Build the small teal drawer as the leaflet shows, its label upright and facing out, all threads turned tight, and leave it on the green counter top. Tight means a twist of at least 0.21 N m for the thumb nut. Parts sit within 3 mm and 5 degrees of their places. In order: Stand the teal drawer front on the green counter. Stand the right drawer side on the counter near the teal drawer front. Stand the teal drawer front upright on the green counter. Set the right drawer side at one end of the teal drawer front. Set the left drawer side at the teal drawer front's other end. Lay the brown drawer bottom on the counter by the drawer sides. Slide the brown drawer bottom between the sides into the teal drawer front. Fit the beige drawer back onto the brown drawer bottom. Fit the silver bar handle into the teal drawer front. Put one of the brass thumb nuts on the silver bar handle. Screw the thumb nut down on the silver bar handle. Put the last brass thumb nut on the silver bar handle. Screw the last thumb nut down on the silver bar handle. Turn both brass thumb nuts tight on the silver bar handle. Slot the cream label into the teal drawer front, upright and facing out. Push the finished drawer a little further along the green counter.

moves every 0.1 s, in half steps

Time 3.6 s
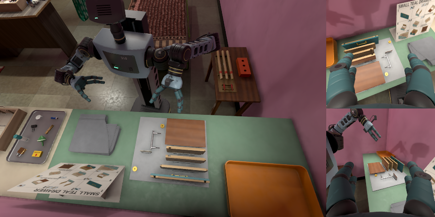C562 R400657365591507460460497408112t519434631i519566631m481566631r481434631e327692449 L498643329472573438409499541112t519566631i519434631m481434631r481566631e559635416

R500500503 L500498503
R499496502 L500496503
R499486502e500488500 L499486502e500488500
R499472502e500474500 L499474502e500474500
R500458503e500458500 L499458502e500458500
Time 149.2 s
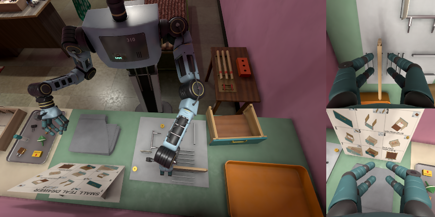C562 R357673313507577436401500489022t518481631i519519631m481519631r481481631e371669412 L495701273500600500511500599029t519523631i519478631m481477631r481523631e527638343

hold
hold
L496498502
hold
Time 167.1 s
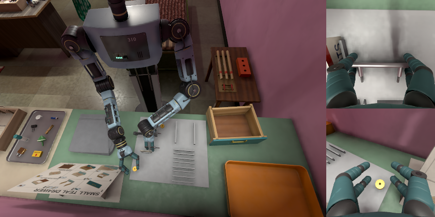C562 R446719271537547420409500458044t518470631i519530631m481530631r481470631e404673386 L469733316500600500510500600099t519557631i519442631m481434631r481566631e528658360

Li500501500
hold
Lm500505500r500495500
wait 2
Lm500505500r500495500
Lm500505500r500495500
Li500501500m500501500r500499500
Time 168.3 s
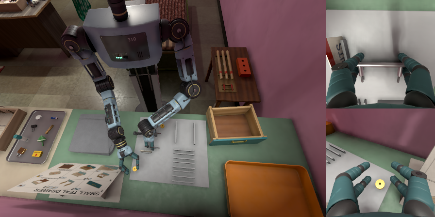C562 R446719271537547420409500458044t518470631i519530631m481530631r481470631e404673386 L469733316499600500510500600072t519545633i519456633m481441631r481559632e528658360

Lt500502500i500503500m500514503r500487503
Lt500506499i500496500m500509502r500491502
Lt500508500i500492500m500506502r500494502
Lt500508499i500490499m500504501r500495501
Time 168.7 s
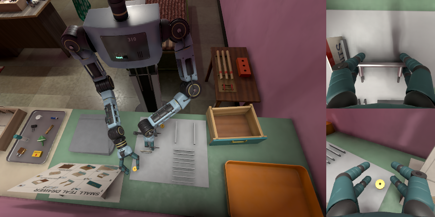C562 R446719271537547420409500458044t518470631i519530631m481530631r481470631e404673386 L469733316499600499510501600075t519550633i519458633m481440632r481560632e529658361

Lm500503500r500497500
Lt500502500i500492500m500505501r500496501
Lt500501500i500496501m500505501r500496501
Lt500501500i500498501m500505501r500495501
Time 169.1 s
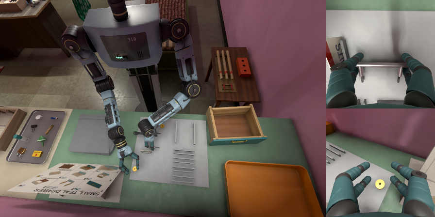C562 R446719271537547420409500458044t518470631i519530631m481530631r481470631e404673386 L469733316499600499510501600082t519553632i519455633m481440631r481560631e529659361

Li500499501
hold
Li500500501
hold
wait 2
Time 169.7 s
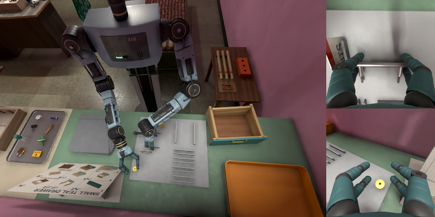C562 R446719271537547420409500458044t518470631i519530631m481530631r481470631e404673386 L469733316499600499510501600082t519554632i519456633m481440631r481560631e529659361

R503516500 L502488501
R504534501 L502468501
R504544501 L502432501
R502542504 L500404503
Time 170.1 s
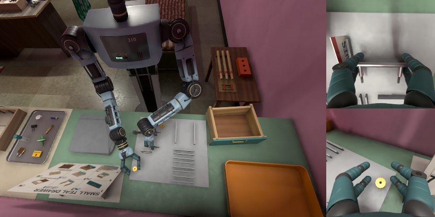C562 R446724271537547420409500458044t518470631i519530631m481530631r481470631e404673384 L469729316500600500510500600082t519554632i519456634m481440631r481560631e530658360

R500534503 L499382504e525472477
R499530504 L500376503
R499520502 L499382502r500495500
L500398500
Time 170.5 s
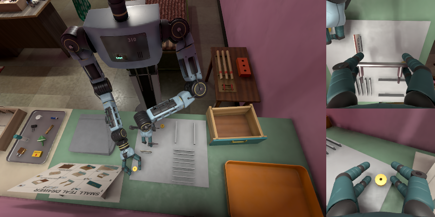C562 R446729271537547420409500458044t518470631i519530631m481530631r481470631e402672381 L469707316500600500510500600082t519554632i519456634m481440631r481560631e534653357

L500432503
hold
L500488503
hold
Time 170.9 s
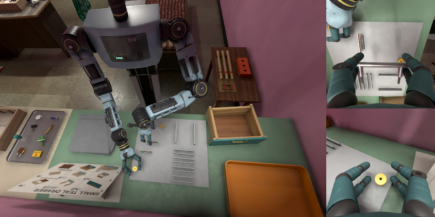C562 R446729271537547420409500458044t518470631i519530631m481530631r481470631e402672381 L469701316500600500510500600082t519554632i519456634m481440631r481560630e535652355

hold
hold
Rm500492501r500509501
Rm500494502r500506502
Rm500494502r500507502
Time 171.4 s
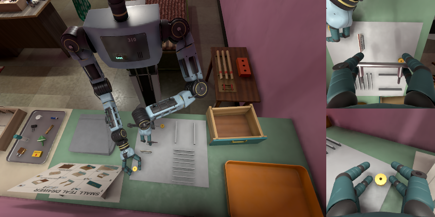C562 R446729271537547420409500458044t518470631i519530631m481526632r481474632e402672381 L469701316500600500510500600082t519554632i519456634m481440631r481560630e535652355

Rm500492501r500508501
Rm500491500r500510500
Rm500490499r500511499
Rm500490499r500512498
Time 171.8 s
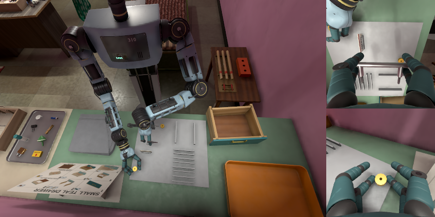C562 R446729271537547420409500458044t518470631i519530631m481520633r481481633e402672381 L469701316500600500510500600082t519554632i519456634m481440631r481560630e535652355

Rm500489498r500512497
hold
hold
R502468501 L502496491500492500500
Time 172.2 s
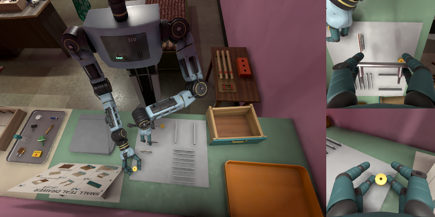C562 R446729271537547420409500458044t518470631i519530631m481520634r481482634e402672381 L469701316500600500510500600082t519554632i519456634m481440631r481560630e535652355

R500438503500498500500 L505496481498482499500
R494410513505490504500e493508536 L511492465498466499500
R485404527511478509500 L514492455498454499500
R476420548520462517500 L515490445500446500500
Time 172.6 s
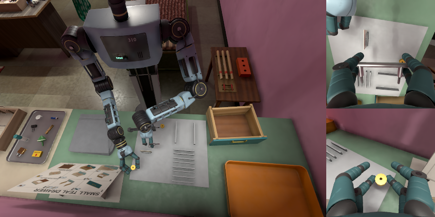C562 R446718272540550423411499454044t518470631i519530631m481520634r481482634e402673386 L471700311500600500494500600082t519554632i519456634m481440631r481560630e533651354

R472442565528446523500 L516490438500440500500
R467460577532434527500 L517490436498438499500
R466466584535428530500 L517490436498438499500
R466466587534426534500 L509490437497436500500
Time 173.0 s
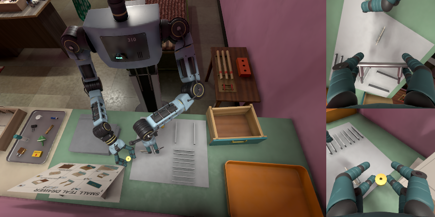C562 R442711282551565444427498431045t518469631i519530631m481520634r481482634e385672385 L473699301500600501465499594082t519554632i519456634m481440631r481560630e529650352

R465468588533424535500 L496490439497432500500
R465468588529424540500 L470492449497428500500
R465468588525424542500 L444494461498426499500
R465468585522426545500 L428496471498430499500
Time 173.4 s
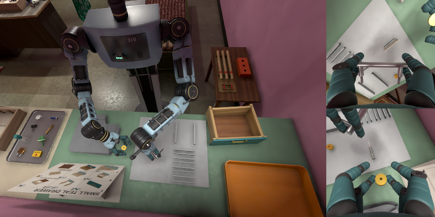C562 R436706297552583478462499408045t518469631i519530631m481520634r481482634e374668377 L472698291500600501431499573082t519554632i519456634m481440631r481560630e520648348

R466468587518426547500 L424496478498436499500e417476480
R468470585514426548500 L436498486498448499500
R475472583511426549500 L451496490497462500500
R492474572507426548500e495466444 L473498495499478502500
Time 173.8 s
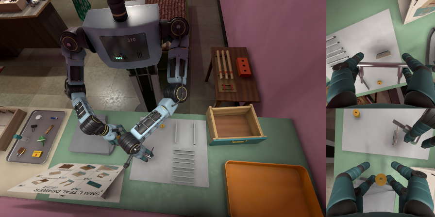C562 R430701311532595503502503400045t518469631i519530631m481520634r481482634e369663370 L460698287501600501410500544082t519554632i519456634m481440631r481560630e508645346

R512476560503426549500e502456426
R539482541496426549500e520444405 L499498502
R559488523489428548500e543436393
R575490510483428546500e566428391
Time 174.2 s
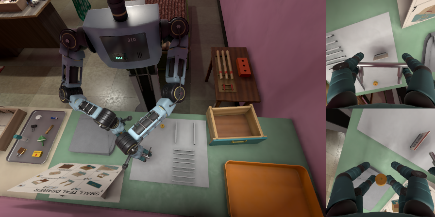C562 R433698321498600509545509411045t518469631i519530631m481520634r481482634e372655357 L458698287500600501408500538082t519554632i519456634m481440631r481560630e507644345

R583492507480428543500e583424398
R584492505475428539500e593418408
R583492504472428537500e599428429
R578492503469432531500e595444452
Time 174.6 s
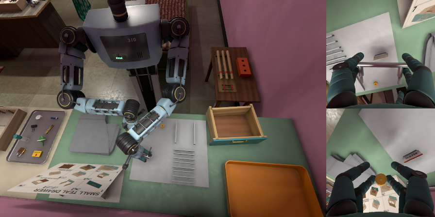C562 R445697321476597493572513431045t518469631i519530631m481520634r481482634e386643341 L458698287500600501408500538082t519554632i519456634m481440631r481560630e507644346

R571494505470438527500
R559496505475450521500
R545496506482462516500
R526496503489476509500
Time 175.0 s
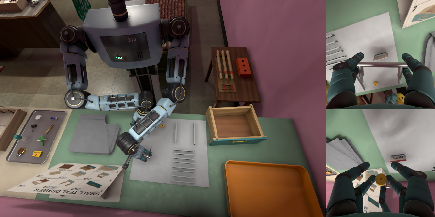C562 R457696321468588466590517459045t518469631i519530631m481520634r481482634e399638338 L458698287500600501408500538082t519554632i519456634m481440631r481560630e507644346

R513498503 L499498502
R503498503497496500500
hold
hold
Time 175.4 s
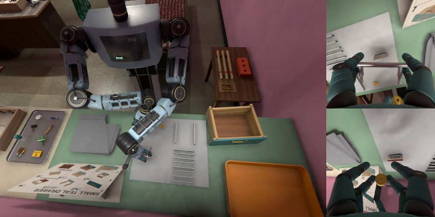C562 R459695321468587462591517463045t518469631i519530631m481520634r481482634e401637338 L458698287500600501408500538082t519554632i519456634m481440631r481560630e507644346

hold
hold
hold
L502498504
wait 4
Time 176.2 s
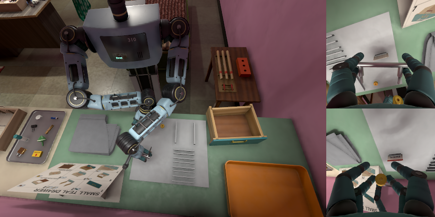C562 R459695321468587462591517463045t518469631i519530631m481520634r481482634e401637338 L458698287500600500408500538082t519554632i519456634m481440631r481560630e507644346

B502505503
B505514510
R504500501 B508525517
B512534524
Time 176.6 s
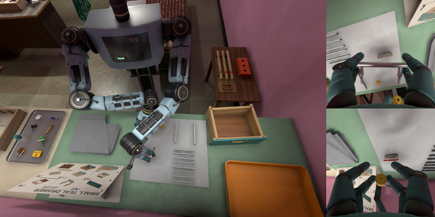C562 R465695320470587461592516465045t518469631i519530631m481520634r481482634e408637335 L465698285501600500407501536082t519554632i519456634m481440631r481560630e514644345

B515543529
L506500502 B517551534
B518557538
B519562542
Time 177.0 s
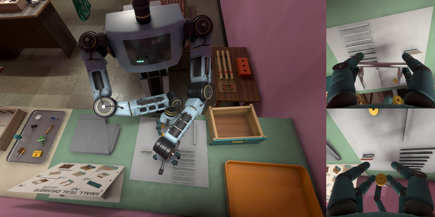C562 R497696315474587458595517475045t518469631i519530631m481520634r481482634e437637325 L500698281500600501404500527082t519554632i519456634m481440631r481560630e542644346

B520565544
B521566545
B521565545
B520563544
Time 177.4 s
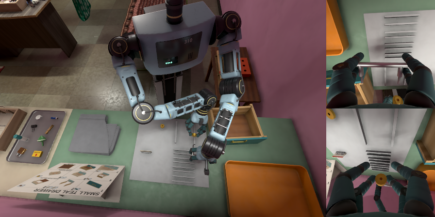C562 R538696314479587455598517487045t518469631i519530631m481520634r481482634e478637316 L546698281500600501401500514082t519554632i519456634m481440631r481560630e579644351

B519559541
B517554537
B515548532
B513539527
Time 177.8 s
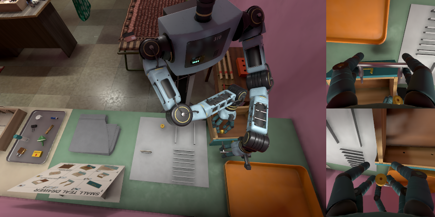C562 R570696318483587453598517497045t518469631i519530631m481520634r481482634e512637314 L581698285499600500400499504082t519554632i519456634m481440631r481560630e609645359

B511530520
B507520514
B503510507
hold
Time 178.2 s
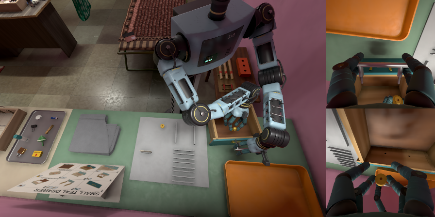C562 R587696321486587453598517503045t518469631i519530631m481520634r481482634e526637313 L600698289499600500400499498082t519554632i519456634m481440631r481560630e621644363

hold
hold
hold
hold
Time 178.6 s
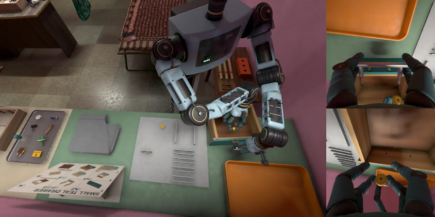C562 R586696321486587453599517503045t518469631i519530631m481520634r481482634e526637313 L599698289500600501400500498082t519554632i519456634m481440631r481560630e621644363

hold
hold
hold
R499518502 L499516502
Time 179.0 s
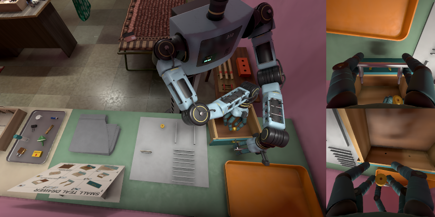C562 R587696321486587453599517503045t518469631i519530631m481520634r481482634e526637313 L599698289500600500400500498082t519554632i519456634m481440631r481560630e621644363

R499540502 L500538503
R502568501 L503566503
R500582500500498500500 L503580503
R500582500 L503580503498498499500
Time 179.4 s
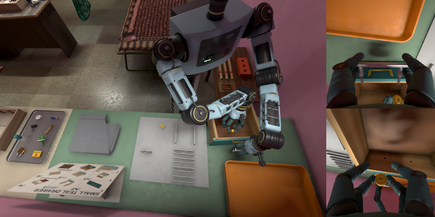C562 R587705321486587452598517502045t518469631i519530631m481520634r481482634e527641316 L600707289500600501400500498082t519554632i519456634m481440631r481560630e618646363

R499570502 L500566503
R499544504500498497500 L500542503
hold
R499506502
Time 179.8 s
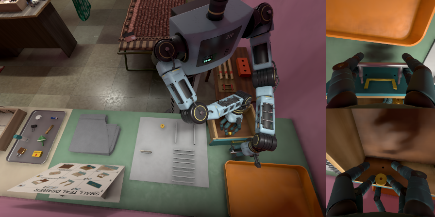C562 R587714321487587452599517503045t518469631i519530631m481520634r481482634e527644318 L600716289500600500400500497082t519554632i519456634m481440631r481560630e615646363

L500500503
hold
hold
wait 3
L497512503494500500500
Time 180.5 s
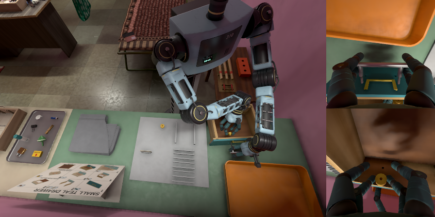C562 R587714320487587452599516504045t518469631i519530631m481520634r481482634e527644318 L600716289500600500400500497082t519554632i519456634m481440631r481560630e615646363

L497526503488500498500
L498532506486500498500
L496530507488500498500
L497524510493500499500
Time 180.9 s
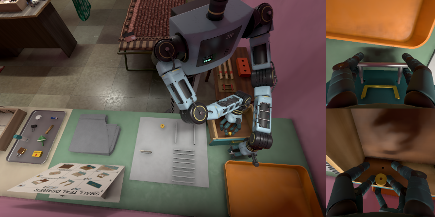C562 R587714320487587452599516504045t518469631i519530631m481520634r481482634e527644318 L600721289501600494400501497082t519554632i519456634m481440631r481560630e616650366

L499518510
hold
hold
hold
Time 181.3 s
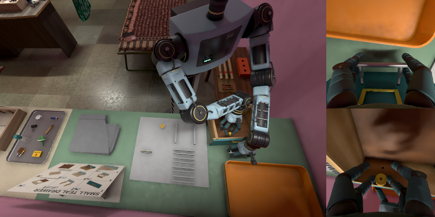C562 R587714320487587452599516504045t518469631i519530631m481520634r481482634e527644318 L600723290501600492400501497082t519554632i519456634m481440631r481560630e617651367

hold
L497498503
hold
hold
L499498504
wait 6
L500498506498500499500
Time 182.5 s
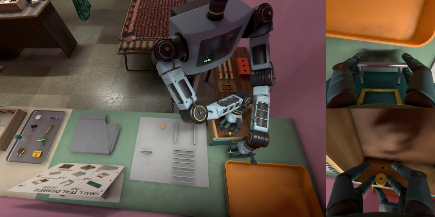C562 R587714320487587452599516504045t518469631i519530631m481520634r481482634e527644318 L600723290501600492400501497082t519554632i519456634m481440631r481560630e617652367

L501498508
L499500510
L499498510
hold
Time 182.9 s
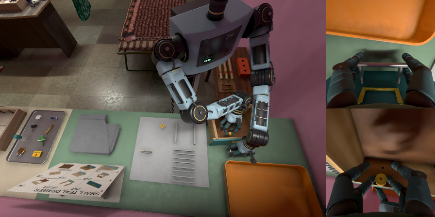C562 R587714321487587452599516504045t518469631i519530631m481520634r481482634e527644318 L600724291502600492400501497082t519554632i519456634m481440631r481560630e618653369

hold
L499498504
hold
hold
hold
L499498502
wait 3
R499518502499500510500 L498498512
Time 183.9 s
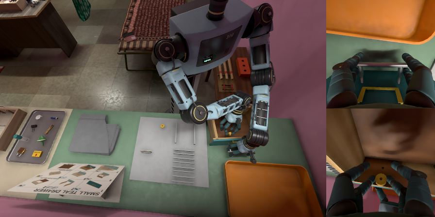C562 R587714320487587452599516504045t518469631i519530631m481520634r481482634e527644318 L600724292502600492400501497082t519554632i519456634m481440631r481560630e618653369

R499536502500500521500 L498498522
R497552500501500527500 L499498526503500500500
R500554500501500527500 L499498526506500502500
R498548499500500518500 L499500523509500502500
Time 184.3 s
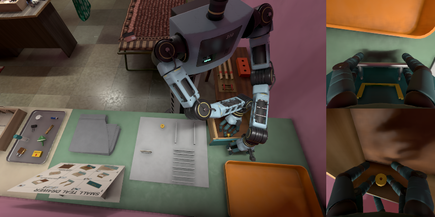C562 R587721320476585453596529504045t518469631i519530631m481520634r481482634e532647324 L600723295502600493400501497082t519554632i519456634m481440631r481560630e620655371

R497538500501500511500 L497500519510500503500
R497522500
R497510500 L498498509
hold
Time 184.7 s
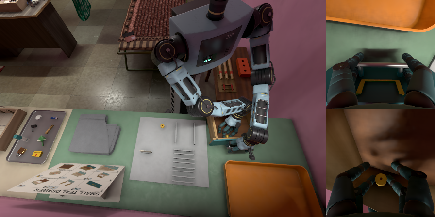C562 R586726320472584453594534504045t518469631i519530631m481520634r481482634e535648328 L599724297500600497400500497082t519554632i519456634m481440631r481560630e620655371

L499498504
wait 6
R497500503
hold
hold
R498500499
R498500496
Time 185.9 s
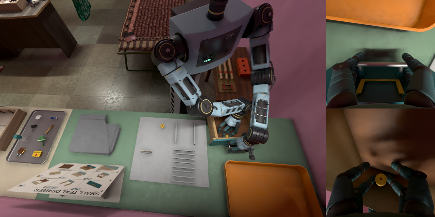C562 R586727320472584453594534504044t518469631i519530631m481520634r481482634e535648328 L599724297500600497400500497082t519554632i519456634m481440631r481560630e620655372

R498500493
R498500493
R498500493
R499500492498500499500
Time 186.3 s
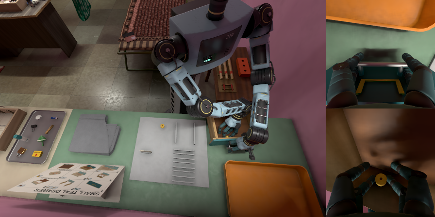C562 R586727319472584453594534504044t518469631i519529631m481520634r481482634e534648327 L599724297500600497400500497082t519554632i519456634m481440631r481560630e620655372

R498500493498500493500i500502500
R498500493499500486500
R497500497500500472500e463494464
R497498497501500462500
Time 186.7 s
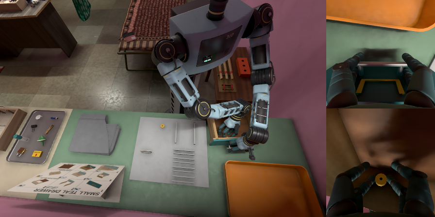C562 R586727318478585453596527504045t518469631i519530631m481520634r481482634e532648325 L599724297500600497400500497082t519554632i519456634m481440631r481560630e620655372

R497498500501500452500
R497498500501500446500
R496500502501500443500
R496500502502500444500
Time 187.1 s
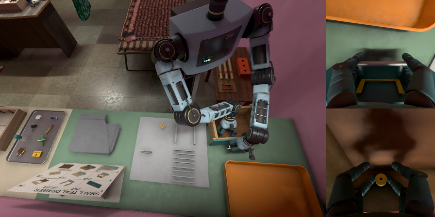C562 R587727317507588453600495504045t518469631i519531631m481520634r481482634e520648317 L599724297500600497400500497082t519554632i519456634m481440631r481560630e620655372

R497500503501500452500
R497498503501500462500
R499498502501500477500
R499500502500500487500
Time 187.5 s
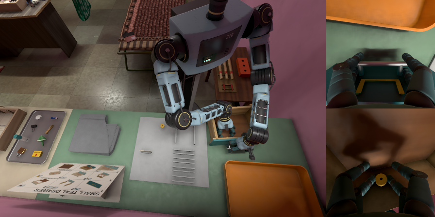C562 R587727317524586454597474504045t518469631i519531631m481520634r481482634e510649315 L599724297500600497400500497082t519554632i519456634m481440631r481560630e620655372

R499500502
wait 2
Rm500492498r500508498 Lm500504501r500497501
Rm500497499r500503499 Lm500501500r500499500
Rt500499500i500501500m500501500r500499500 Lt500501500i500499500m500499500r500501500
Rt500498500i500499500m500501500r500498500 Lt500504500i500496500m500497500r500503500
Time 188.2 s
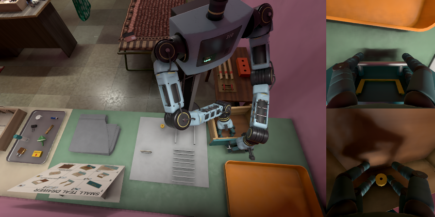C562 R587727317526585454596473504046t518469631i519531631m481522634r481481634e509649314 L599724297500600497400500497083t519555632i519455634m481438631r481561630e620655372

Ri500497500 Lt500506500i500494501m500495500r500505500
Ri500494500 Lt500509500i500485500r500507501
Ri500495500 Lt500507500i500484499r500504501
Lt500505499i500487497
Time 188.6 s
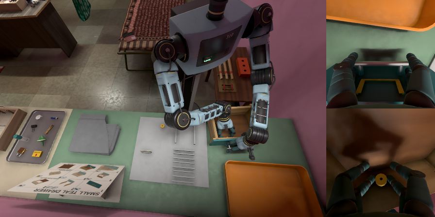C562 R587727317526585454596473504042t518469631i519527631m481522634r481480634e509649314 L599724298500600497400500497105t519564632i519442634m481434630r481567630e620655372

Rt500498500 Li500492497
Lr500499500
R499498502
R500484503
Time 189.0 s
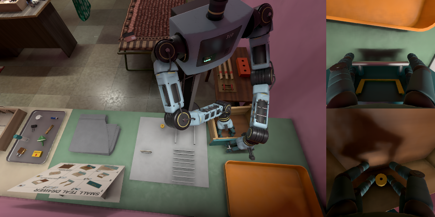C562 R587727317526585454596473504042t518468631i519526631m481522634r481480634e509649314 L599724297500600497400500497112t519566631i519435631m481434630r481566631e620655372

R499468504 L499494502
R500454506t500501501 L500474503
R499450504t500505500 L500450503e518490497
R500464503t500507500 L500428503e525486495
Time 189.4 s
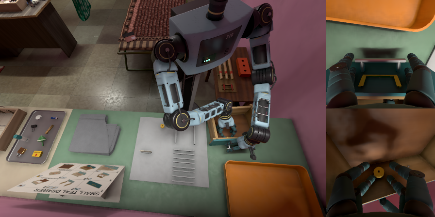C562 R587721318526585454596473504041t518469632i519526631m481522634r481479634e508647313 L599720297500600497400500497112t519566631i519434631m481434630r481566631e621655372

R500480503m500505499r500496499 L500416503
Rm500507498r500492498 L500412503
Rm500505497r500494498 L499414502
Rm500502498 L499440502
